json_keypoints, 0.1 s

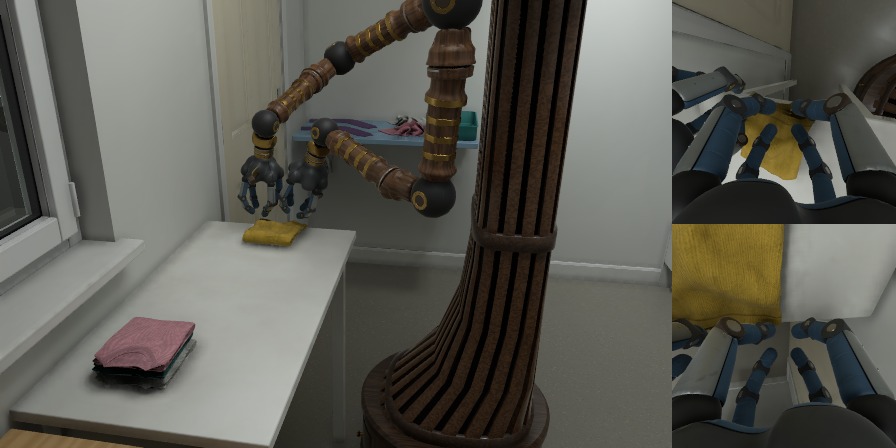R 647 -93 855, 14 -10 -99, 69 -70 17, 39, tips 0 -30 179, 28 0 179, 0 28 179, -29 0 179. L 527 -79 867, 38 -17 -91, -67 -73 -14, 38, tips 0 29 178, 29 0 179, 0 -29 179, -29 1 179. Base. Camera 82 1592 1521, 17 -91 -38, -98 -18 -1
{"right": {"points": [629.9, -81.6, 973.2, 626.7, -72.4, 850.0, 667.4, -113.7, 859.9], "thumb": [0.0, -29.9, 179.3], "index": [28.4, 0.0, 178.6], "middle": [0.1, 28.5, 178.9], "ring": [-28.7, 0.0, 178.9]}, "left": {"points": [481.0, -58.3, 976.0, 507.3, -100.3, 862.9, 545.8, -57.9, 870.9], "thumb": [0.0, 28.6, 178.4], "index": [28.7, 0.2, 178.7], "middle": [0.1, -28.8, 179.0], "ring": [-29.1, 0.5, 179.0]}, "base": [0.0, 0.0, 0.000]}

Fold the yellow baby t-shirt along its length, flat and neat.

{"right": {"points": [630.9, -93.6, 976.4, 626.2, -71.4, 855.0, 666.6, -113.1, 859.8], "thumb": [0.0, -29.9, 179.1], "index": [29.2, -0.2, 178.9], "middle": [0.1, 28.7, 179.2], "ring": [-28.4, 0.0, 179.2]}, "left": {"points": [481.6, -47.7, 982.8, 504.3, -90.9, 869.3, 543.5, -48.6, 875.9], "thumb": [0.0, 28.7, 178.4], "index": [28.8, 0.2, 178.7], "middle": [0.1, -29.1, 179.1], "ring": [-28.8, 0.5, 178.8]}, "base": [-0.1, -0.1, 0.000]}
